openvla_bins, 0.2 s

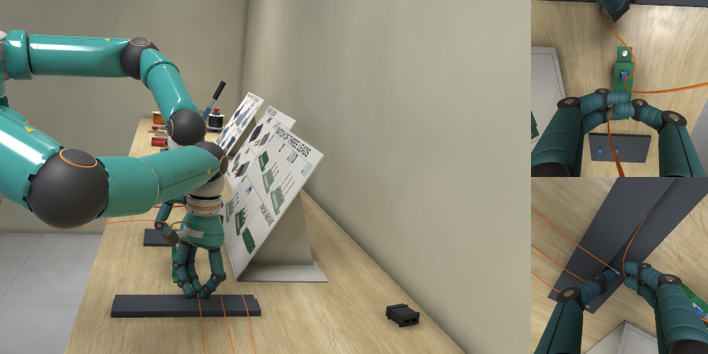R -119 203 945, -8 97 22, -78 -20 59, 10, tips 0 -14 146, 12 13 147, -12 13 146. L -168 134 1062, -7 97 22, -98 -3 -19, 0, tips 0 1 124, 12 2 128, -12 1 128. Base. Camera 435, 9 -97 -22

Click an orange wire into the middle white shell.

128 128 128 128 128 128 21 128 128 128 128 128 128 128 128 128 127 129 128 128 128 128 0 128 128 128 128 128 128 128 128 128 128 128 128
